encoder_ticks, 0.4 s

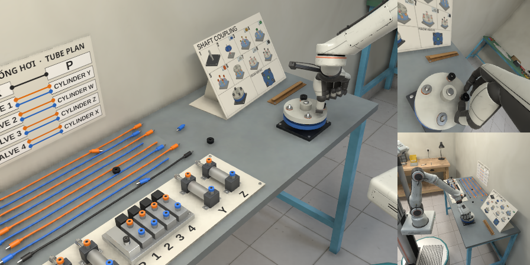R joints -18 7 128 -67 52 95, 538 36 78, 0 0 -100, 63 -78 0, 18, tips 24 39 155, 24 95 157, 9 62 105, -14 57 93, -30 55 84. Torso joints 516. Base. Camera -411 1036 880, 73 -39 -56, -50 -87 -4
1839,2125,3508,1285,2639,3131,18,24,39,155,24,95,157,9,62,105,-14,57,93,-30,55,84,516,0,0,2048

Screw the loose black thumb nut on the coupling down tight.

1884,2074,3569,1273,2474,3058,19,24,39,155,24,94,157,9,62,104,-14,57,94,-30,56,85,516,0,0,2048
